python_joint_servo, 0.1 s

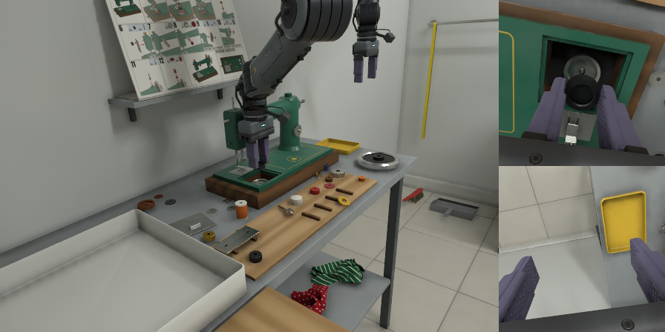R joints 61 84 -123 129 -35 -36 116, 159 -365 255, 0 0 -100, 0 100 0, 94. L joints -27 16 -22 100 -9 -68 36, 202 178 99, 0 -1 -100, -1 100 -1, 34. Torso joints 692. Base. Camera -430 854 449, 66 -66 -36, -73 -68 -7
right.servo_j([1.062, 1.470, -2.152, 2.254, -0.617, -0.636, 2.031])
right.gripper.move(0.094)
left.servo_j([-0.476, 0.279, -0.385, 1.740, -0.160, -1.188, 0.630])
left.gripper.move(0.034)
torso.move(0.692)
base.move(0.000, 0.000, 0.000)

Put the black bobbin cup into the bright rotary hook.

left.servo_j([-0.473, 0.281, -0.388, 1.732, -0.157, -1.183, 0.629])
left.gripper.move(0.028)
